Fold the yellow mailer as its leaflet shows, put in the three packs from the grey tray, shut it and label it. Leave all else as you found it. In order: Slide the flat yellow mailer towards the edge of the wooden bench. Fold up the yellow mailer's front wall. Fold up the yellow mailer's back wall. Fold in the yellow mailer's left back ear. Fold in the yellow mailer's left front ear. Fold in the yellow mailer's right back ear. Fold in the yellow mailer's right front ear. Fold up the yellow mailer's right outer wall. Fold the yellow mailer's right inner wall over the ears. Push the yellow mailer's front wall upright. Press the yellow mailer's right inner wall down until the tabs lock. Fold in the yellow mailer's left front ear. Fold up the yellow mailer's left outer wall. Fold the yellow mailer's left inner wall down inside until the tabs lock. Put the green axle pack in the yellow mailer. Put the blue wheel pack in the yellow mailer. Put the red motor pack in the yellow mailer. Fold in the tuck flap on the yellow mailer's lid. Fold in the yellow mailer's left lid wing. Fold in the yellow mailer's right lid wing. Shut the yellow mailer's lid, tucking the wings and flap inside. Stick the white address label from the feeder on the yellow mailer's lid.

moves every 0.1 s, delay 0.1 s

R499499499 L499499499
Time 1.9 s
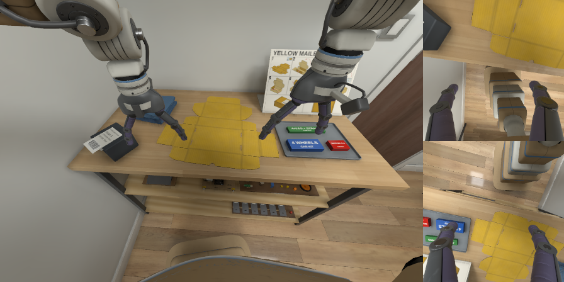C548 R550561311500600500401500489126t500426646i500574647e594483278 L461572317500600500599500511126t500575646i500426647e423492278 E493548

R499497499e500501504 L499497498
R499491498e502501509 L500492498e501496502
R500484498e503498512 L500484498e501489502
R500478499e502493513 L499478499e501483501
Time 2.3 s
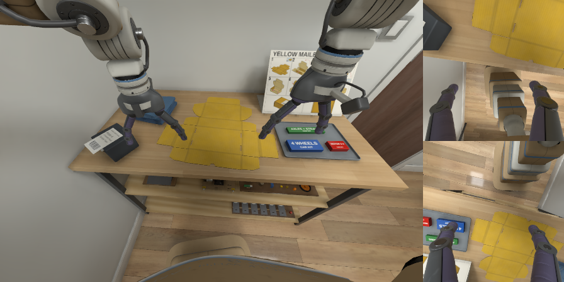C548 R549561312500600500401500489126t500426646i500574647e595486280 L461572317500600500599500511126t500575646i500426647e423492278 E493548

R500473499e500488511 L499472499e502479500
R499472498e498484507 L499472498e503479500
R499473498e497480503 L500473498e503480500
R499476498e497479501 L500476499e503481501
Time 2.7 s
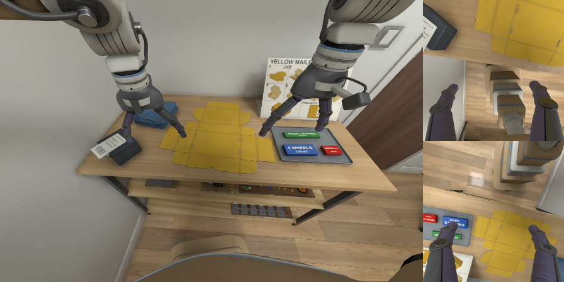C548 R549559313500600500401500489126t500426646i500574647e595489284 L461570318500600500599500511126t500575646i500426647e423493279 E493548

R499477499e497478501 L499478499e502481501
R499477499e498478501 L499478499e501480501
R499477499e498478501 L499477498e501480501
R499476499e498478501 L499476498e502480501
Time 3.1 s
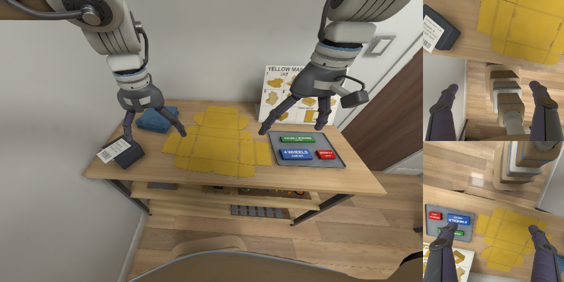C548 R549560313500600500401500489126t500426646i500574647e595489285 L461570319500600500599500511126t500575646i500426647e423493279 E493548

R499477499e498478501 L499477499e501481501
R499477498e498478501 L499478499e502481502
R499478498e498479501 L500478499e501481502
R499481498e499481502 L500481498e500483503
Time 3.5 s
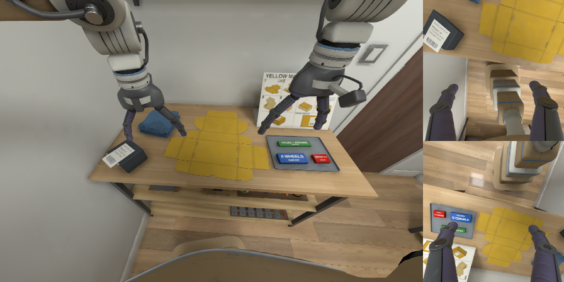C548 R549560314500600500401500489126t500426646i500574647e595489285 L461571320500600500599500511126t500575646i500426647e423494280 E493548

R500488499e500486503 L499488498e499489504
R500494499 Le500496504
hold
hold
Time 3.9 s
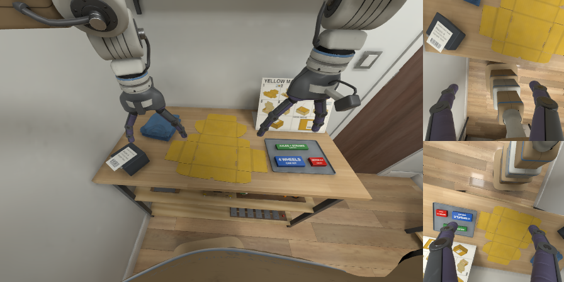C548 R549562314500600500401500489126t500426646i500574647e595490286 L461573320500600500599500511126t500575646i500426647e422496282 E493548

hold
hold
R501511513507495505500t500508500i500492500e512507500 L503517516500487485500t500492500i500508500e476518508
R502524529513490509500t500512500i500488500 L505536534499474470500t500488500i500512500
R498532537517488512500t500511500i500489500 L503552547499466463500t500489500i500511500
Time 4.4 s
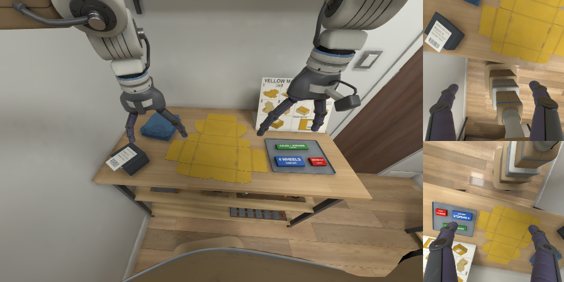C548 R550565319496600506401497484123t500430647i500569647e599493287 L462577324512599500597488522123t500570646i500430647e413504285 E493548

R492532537518488513500t500509499i500490499 L499557550502464464500t500491500i500511500
R487532534520488514500t500507500i500489500 L498562549505461466500t500493500i500511500
R482531531522489515500i500489500 L497563546508459468500i500511500
R477528529524492516500t500506500i500488500 L499556538510459470500t500495500i500511500
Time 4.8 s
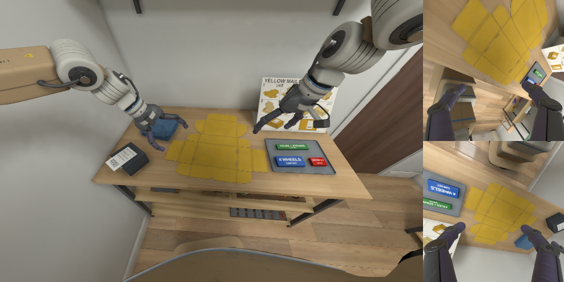C548 R546578334476593527407486466097t500442646i500555647e611507288 L465601344553583519559448562097t500558646i500445647e393535285 E493548

R474527529526494516500t500506500i500489500 L502550530512457471500t500494500i500511500
R473525529528499515500t500507500i500496500 L505535521511456472500t500493500i500504500
R475523527528504513500t500508500i500495500e503545512 L506520512509456473500t500492500i500504500
R480524524527510510500t500508500e493545517 L506506505505456474500t500492500i500504500
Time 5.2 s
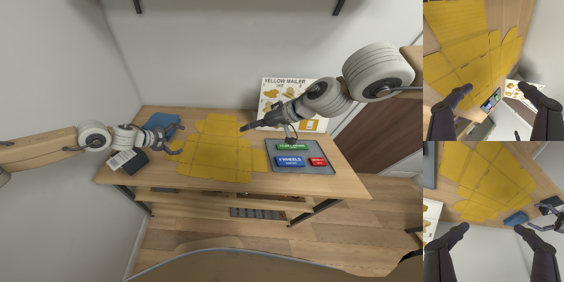C548 R535589347457572555413482455079t500449646i500545647e615524292 L466618357556555562494428570080t500551646i500454647e387564277 E493548

R484528521525516506500t500499500i500495500 L504498500501455473500t500502500i500501500
R486535517520523501500t500510500i500478497 L501488500496455472500t500495500i500515499
R483538513514526497500t500502500i500499500 L497484501492458473500t500499500i500501500
R476530512508522497500t500503500e448565518 L490480507490463475500t500496500
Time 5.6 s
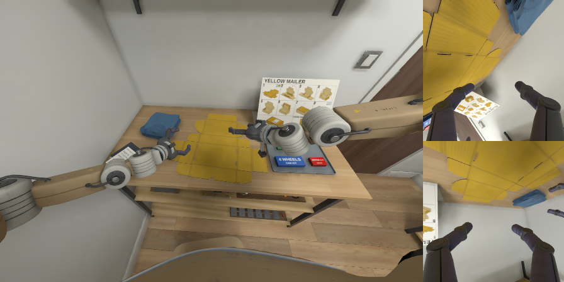C548 R529602357472549582404490473060t500457646i500533646e601544304 L467616359526542587432444547068t500546647i500462647e396580273 E493548

R472520514502518499500t500499500e455568504 L484478514489468476500i500499500
R474516520497515501500e460558497 L474479521489471476500t500498500i500497500
R479511530492512504500e464539496 L457483529487472474500e521513498
R486509538487509507500e469525497 L441493533485473471500
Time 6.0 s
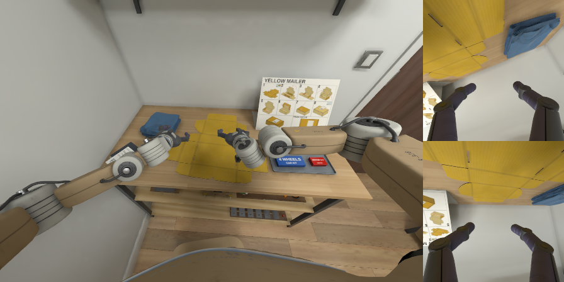C548 R519610365493549587400492496067t500457646i500541647e585567303 L458608366503551586404478517068t500544647i500460647e405586272 E493548

R494510541481505512500i500501500 L432512529484477466500
R500511534480501514500 L439529519485484467500
R503506518488499510500 L463521508491491479500
R502501505495499505500
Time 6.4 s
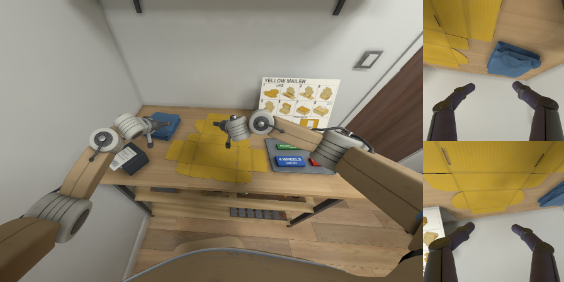C548 R517615380489567573403477507068t500457646i500541647e579570303 L434615377507568573403523488069t500543646i500458647e413590271 E493548

hold
hold
L500498499
hold
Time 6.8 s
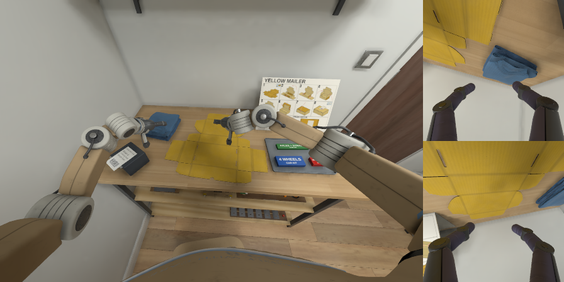C548 R517616380487568572403475506068t500457646i500542647e579570303 L433616377508568573404525486069t500543646i500458647e413590271 E493548

R500497499 L500497499
L500496498
R500497498
hold
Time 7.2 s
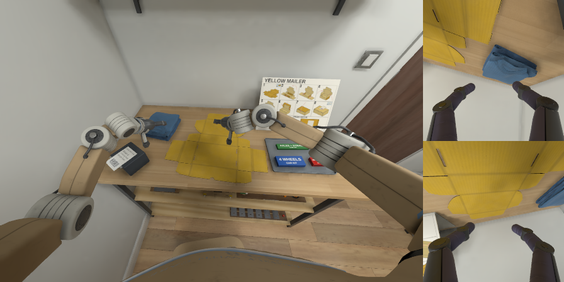C548 R517615380487568572403475506068t500457646i500542647e579570303 L433616377507568573404525487069t500543646i500458647e413590271 E493548

hold
hold
B500498494
B502495479
B503490460
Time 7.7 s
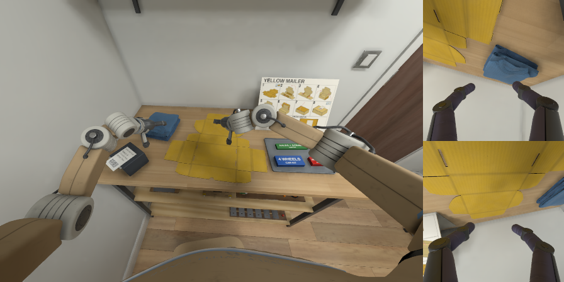C548 R517615380487568572403475506068t500457646i500542647e580570303 L433616377508568573404525487069t500543646i500458647e414590272 E493548

L503498500500500500500 B504487448
B503486445
L501498498 B503488451
B502492468
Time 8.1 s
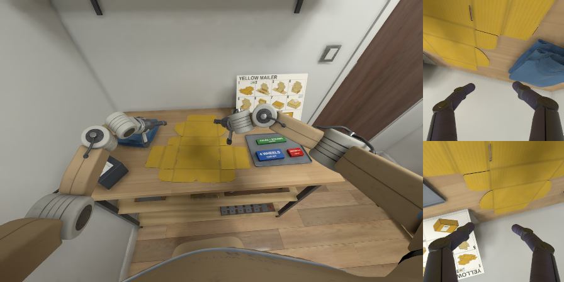C548 R517616380487568572403475506068t500457646i500542647e579570303 L433615377507568573404525487069t500543646i500458647e412590271 E493548

hold
hold
hold
hold
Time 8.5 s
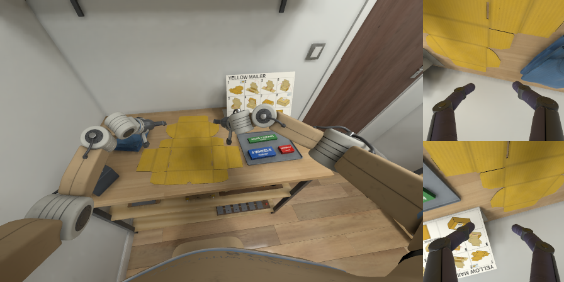C548 R517615380487568572403475506068t500457646i500542647e579570303 L433616377508568573404525486069t500543646i500458647e413590271 E493548

hold
hold
E512510
E532526
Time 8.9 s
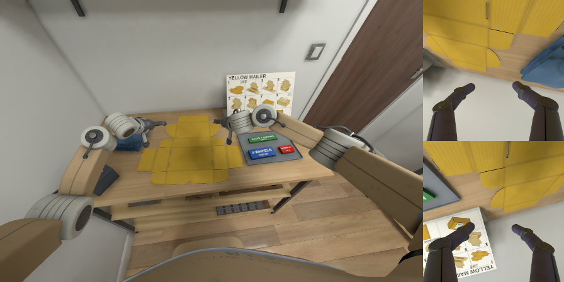C549 R518615380487568572403475507068t500457646i500542647e580570303 L434615377508568573404525487069t500543646i500458647e413590272 E493548

E549539
E548539
hold
hold
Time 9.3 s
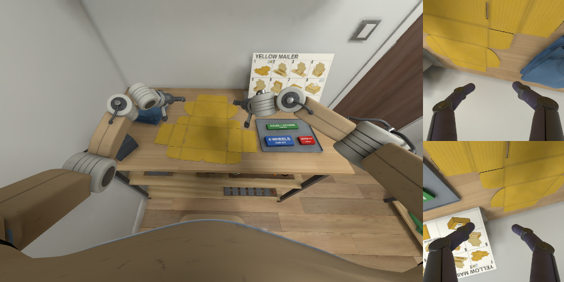C557 R545612376500568573406475524068t500457646i500542647e592567289 L461613389521568570403525504069t500543646i500458647e422587289 E504556

hold
hold
hold
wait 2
R501518499 L500518499
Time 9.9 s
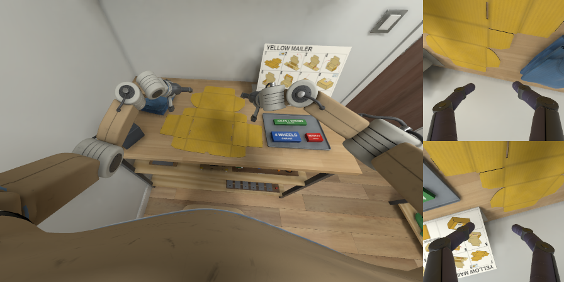C558 R548612376502568573407475526068t500457646i500542647e593567288 L464612390522568570403525506069t500543646i500458647e423587290 E505557

R502537499 L501537499
R503548498 L501548499
R502547498 L502546499
R502548498 L501547498
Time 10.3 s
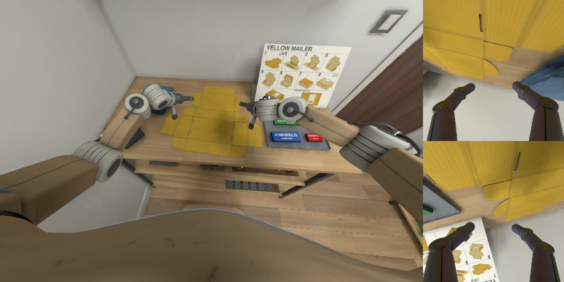C558 R548630376502568573407475526068t500457646i500542647e591572285 L465630390522568569403525506069t500543646i500458647e422589288 E505557

R502545499 L500545498
R501532498 L500532498
R500518496 L500517496
R498508489 L498506488
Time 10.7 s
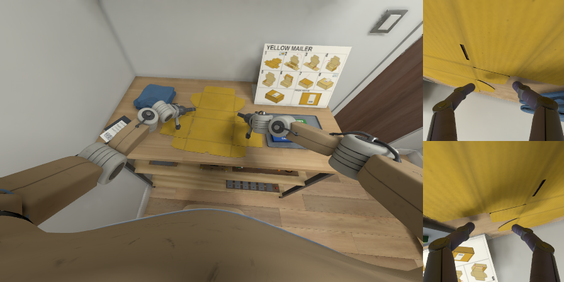C558 R549644375502568573407475526068t500457646i500542647e587576284 L465644390522568570403525507068t500543646i500458647e425590288 E505557

R497503481 L496503478
R495502473499499500500t500499500e513503493 L494502468499498500500t500501500
R493502467499498501500e516503492 L493502462
R492502461499498501500t500497500 L491502455499498500500
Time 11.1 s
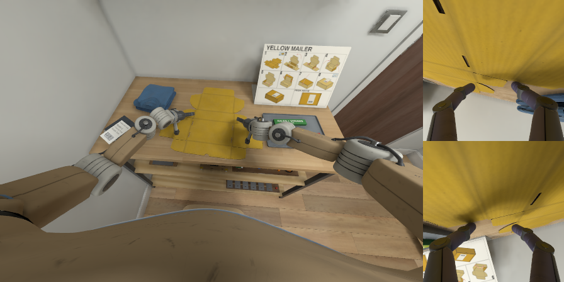C558 R547644367501568573406475524066t500459646i500542647e592577282 L463644380521568571403524505066t500541646i500458647e418596279 E505557

R492502456500498501500 L490502449499497499500
R491502455500498501500t500496500 L490502447499497499500t500503500
R491502457499498501500 L490502450499497499500
R492502461499497501500t500496500 L491502455t500504500
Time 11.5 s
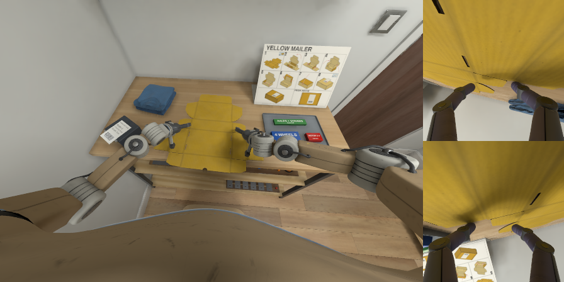C558 R543644350499568574405475521066t500459646i500542647e599579277 L459644360519568571403525502066t500541646i500458647e408601263 E505557

R493502466 L492502459499498500500
R494502472t500496500 L493502466499498500500t500504500
R495502478499499501500 L494502474t500505500e493502481
R497502485 L496502483499498499500
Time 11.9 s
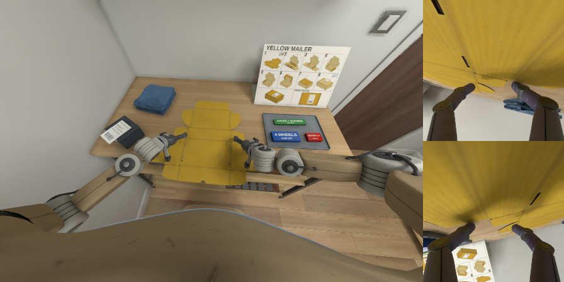C558 R540644340497568573405475519067t500458646i500542647e601579276 L456644348517568572403524500067t500541646i500458647e402602254 E505557

R499502490 L498502488
R500502494t500496501 L499502493t500505500
Rt500495501 Lt500505500
Lt500506500
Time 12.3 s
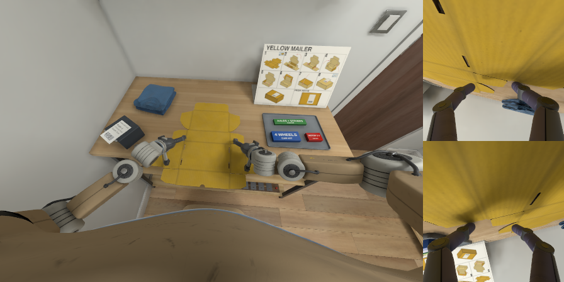C558 R540644338497568573405475519067t500458646i500542647e602579276 L455644345517567572403525499067t500541646i500458647e401602251 E505557

hold
R499500497500498500500 L500499496499500500500
R493489499500489498500e507491503 L502483488500504500500
R485478502500478497500t500495500 L504467477502509499500
R478478504501468495500t500499500 L508470459506515498500t500500501
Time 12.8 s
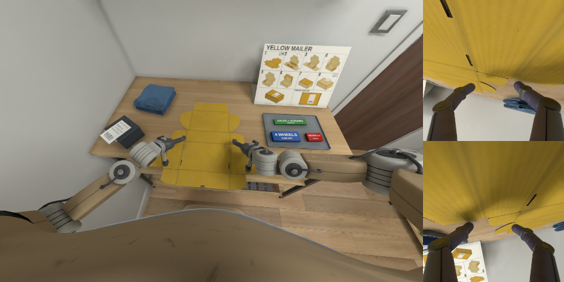C558 R536640338488568572402478504071t500454647i500542647e604575277 L456638341521567571403525505072t500547646i500458647e397600249 E505557

R475490501501462493500t500503500 L512487444507520498500t500497501
R473497501501459492500 L514497435508524498500t500496500
R473500502501459492500t500503500 L514499435509525498500
R472500503501459493500e488477520 L514500435509525498500
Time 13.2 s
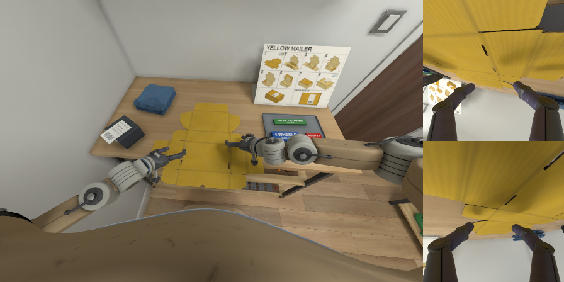C558 R525638339458570558413489451069t500456647i500542647e606568281 L462635317544558568410525537069t500543646i500458647e384592234 E505557

R472500502500459493500 L514500436509524498500
R472499503501459492500 L514500437509524498500
R471501502501459492500 L516503436509523496500
R473509502501461492500 L521511441510520489500
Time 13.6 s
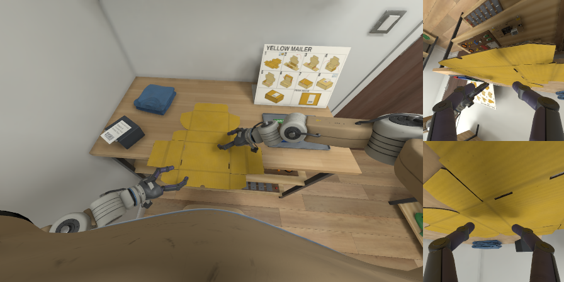C558 R513639340441575529454498411068t500457646i500542647e595560291 L468635291567549556429521567068t500543646i500458647e375582225 E505557

R476515502500467493500 L526522450511515482500
R484518500500479496500 L527538468511510478500
R495517499 L526545489512506480500
R501512499500499500500 L530535510519506493500
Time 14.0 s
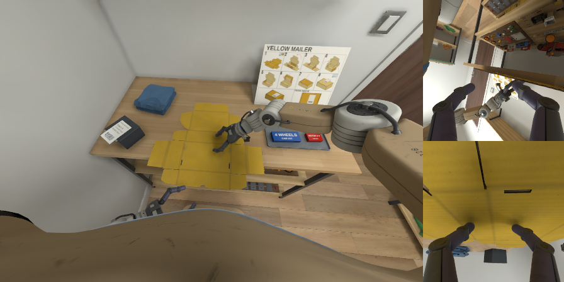C558 R506646340439579510484500401068t500457646i500542646e579560295 L479649277584520550446525581068t500543646i500458647e387591222 E505557

R503507499 L531518522525506508500
L520497519518506513500
L506479507506506511500
Rt500499500 L499468503497506509500
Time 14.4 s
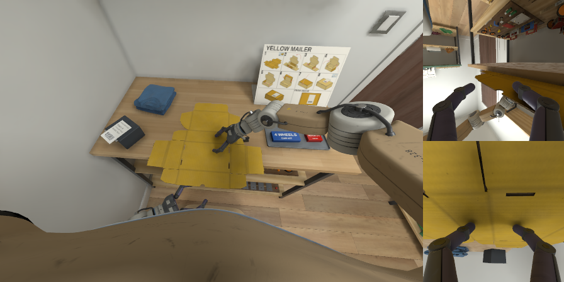C558 R506646340438578510484500401069t500458646i500543646e578560295 L487650283587518547452500588068t500543646i500458647e391596229 E505557

Ri500498501 L499466508495507510500
L500468516494507513500t500499500
L501472522494507516500
L502479528494507517500
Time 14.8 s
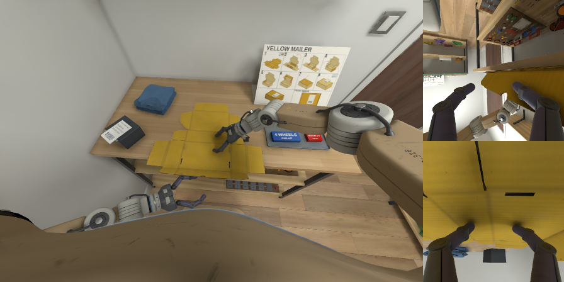C558 R506646340438578508484498401069t500457646i500542645e577560296 L487639288586536537461501592067t500542646i500458647e382590238 E505557

R503508498i500499502 L502486531494507517500
Ri500499502 L502494532495506516500
L502502530496505513500t500505501
L501507526497505511500t500507501
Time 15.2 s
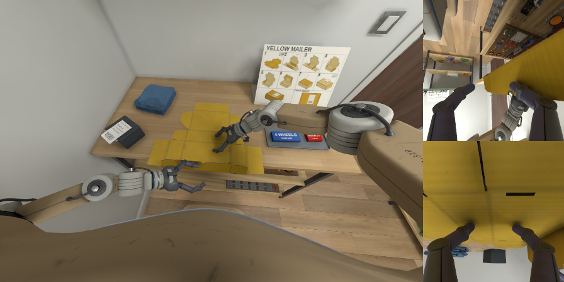C558 R506646341438578509485499401068t500457646i500542646e578560295 L487637300579555526468500595063t500537646i500458647e383590255 E505557

Ri500499502 L500509520497504510500t500508501
Rt500501500 L500509514498502507500t500510501
L500507509498501505500t500510501
Lt500513501
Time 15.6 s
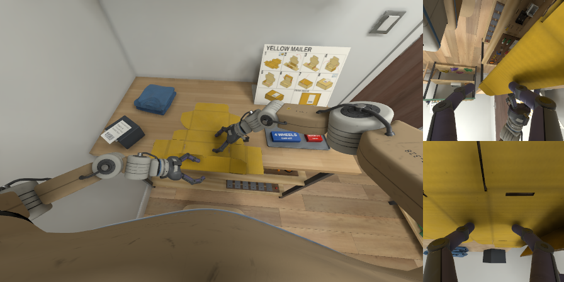C558 R506646341438578509485499401068t500457646i500541647e577560296 L487639305574563522472499596061t500535645i500458647e386590263 E505557

Lt500515501
Ri500500501 Lt500517501
Lt500518501
L500503503499499500500t500520500
L500497498500498496500t500521500
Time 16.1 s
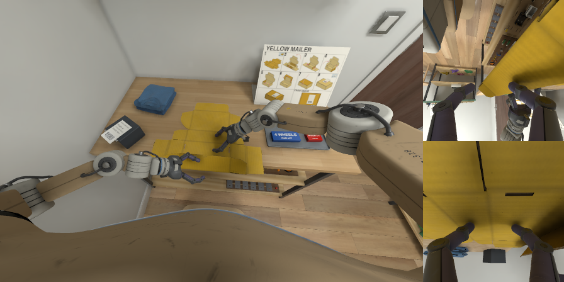C558 R506646341438578509485499401068t500457646i500541647e577560296 L487639305574564522473499596062t500536645i500458647e386590264 E505557

Ri500501500 L500490492501496492500t500522500
L500482484502495490500
Rt500501501 L499478478503495490500
Rt500501501i500503501 L499474479501498496500t500503500
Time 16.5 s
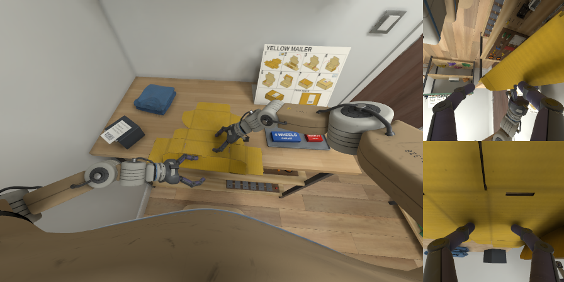C558 R506646341438578509484499401066t500458646i500540646e578560295 L487633299579554527468499595081t500555646i500458647e382589254 E505557

R504504497500501499500 L500470485499501502500t500498500
R511489499496505503500i500504501 L502472507498505506500t500495500
R519474501490512509500 L503478526497509509500t500489501
R527469505485518515500i500501500 L504488539497512511500t500489501
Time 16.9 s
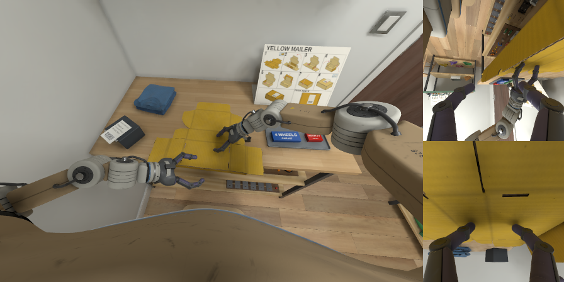C558 R509641341435576510477493403068t500458647i500543647e585559294 L487623300577560522473499596076t500551646i500458647e382584264 E505557

R532477505482522518500t500499499i500499499 L504494543498514513500t500492500
R534484505481523520500 L504497542498515514500
R534487505480524521500 L505498541498515514500
R534490505480524521500 L510507533498512512500
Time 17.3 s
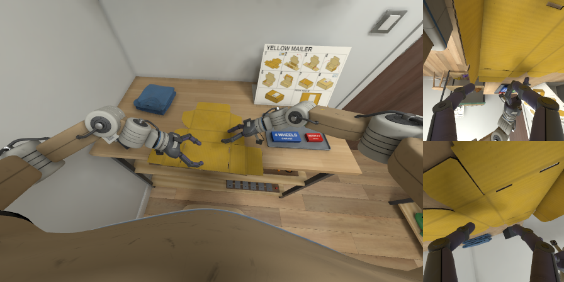C558 R521634343421559515454459421068t500458646i500542647e599564286 L488622317568573505494499600068t500543646i500458647e394576288 E505557

R534494505480524521500 L514518524499509509500
R533498505481524520500 L517528511499505505500
R532502505480524520500 L516534501
R533505505480524520500 L514539496
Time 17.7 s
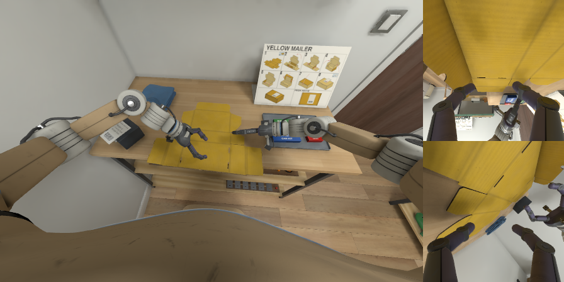C558 R535632346414542530449427455068t500457646i500542646e608572276 L494633323562579497503501600068t500543646i500458647e406576295 E505557

R531506504482522519500 L510539494
R519503502489514512500 L505524496
R507501500495507505500 L502509497
L499500499
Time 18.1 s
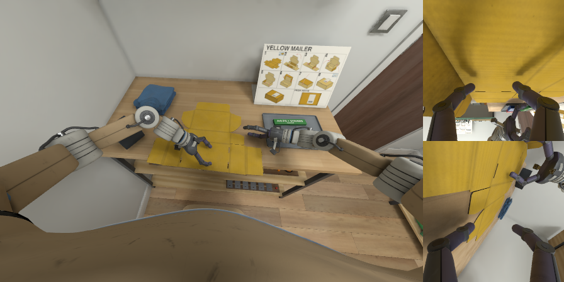C558 R544634348415532542457412479068t500457646i500542646e610578269 L497643322562579498502501600068t500543646i500458647e410581293 E505557

hold
hold
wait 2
R498498498
hold
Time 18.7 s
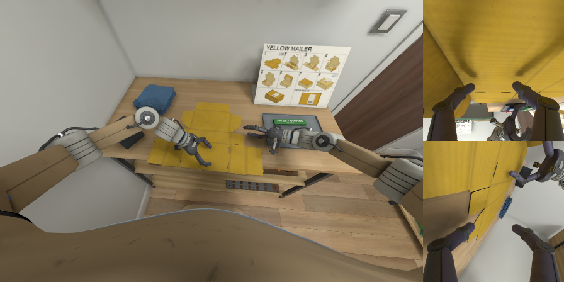C558 R543634348415532542456412480068t500457646i500542646e610578269 L497643322562579498502501600068t500543646i500458647e410581293 E505557

R499498499
hold
hold
L499505501501502500500t500507500i500493500
R500498498500501500500 L499511502502504500500
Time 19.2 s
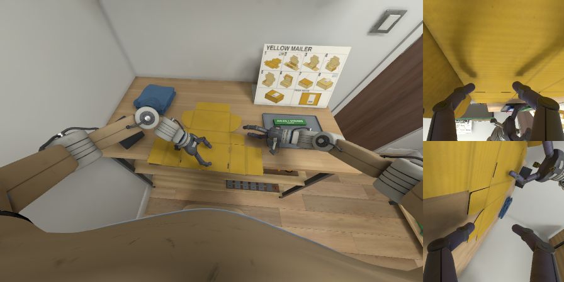C558 R543634348415532542456412479068t500457646i500542646e610578269 L497644322561579498503500600070t500544646i500457647e410581293 E505557

R500498497 L500509500506504500500
R501498497500502500500 L500502497511502500500
L499502495515500500500
R501498498 L498502495516499499500i500498500
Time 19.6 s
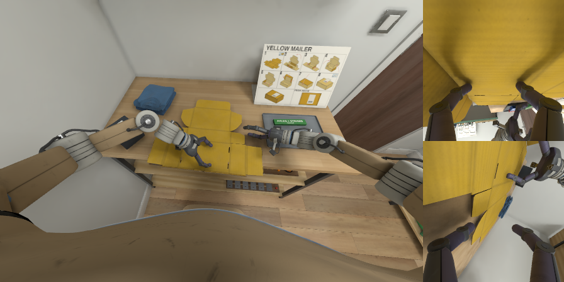C558 R544634347416532544456412480068t500457646i500542646e611579268 L497645323562578505507488599081t500549646i500452646e408583291 E505557

R501498499501501500500 L498503495516500499500i500498501
R498498499500502500500 L498504496515500499500
R481498501 L498505497510499500500
R462498503e485506510
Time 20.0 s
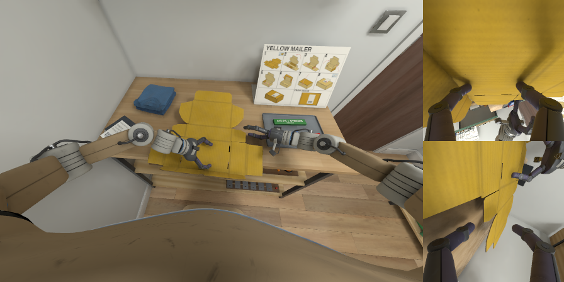C558 R541634348417532545456412481068t500457646i500542646e611580268 L497644322564574519506471595081t500550646i500452646e402586286 E505557

R451499505e478507513 Li500497501
R452498506e476507513 Li500496502
R464498504
R476499502 L499506500501500501500
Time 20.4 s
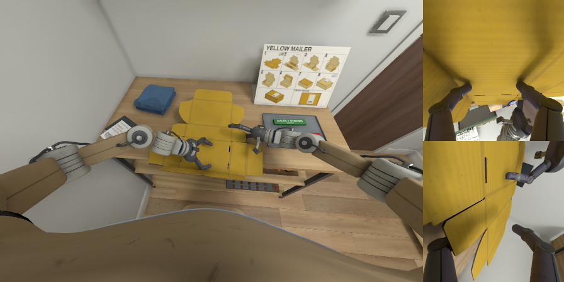C558 R524634350417533545456412481069t500457646i500542646e602582272 L497644322564574519506471595082t500550646i500451646e402586286 E505557

R486499500 L499508501496500502500
Rt500501501 L499510503490500502500
L499511504487500502500
L499513503486500503500i500497502
